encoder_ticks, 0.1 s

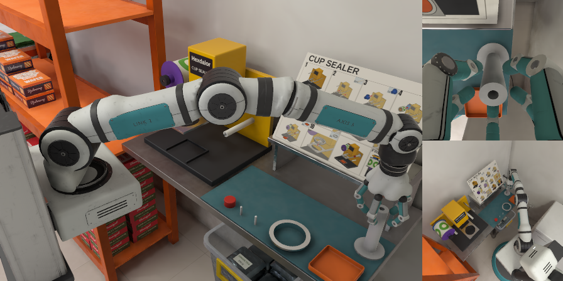R joints 38 66 42 5 68 97, 668 -447 943, 10 1 -99, -72 -69 -8, 52, tips 0 -34 146, 32 -10 146, 20 27 146, -20 28 146, -33 -10 147. Torso joints 704. Base. Camera -109 -769 1619, 50 68 -53, 81 -59 0
2477,2793,2530,2100,2822,3149,52,0,-34,146,32,-10,146,20,27,146,-20,28,146,-33,-10,147,704,0,0,2048

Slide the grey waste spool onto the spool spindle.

2478,2793,2529,2100,2821,3149,51,0,-33,146,31,-10,146,20,27,146,-19,27,146,-31,-9,147,704,0,0,2048
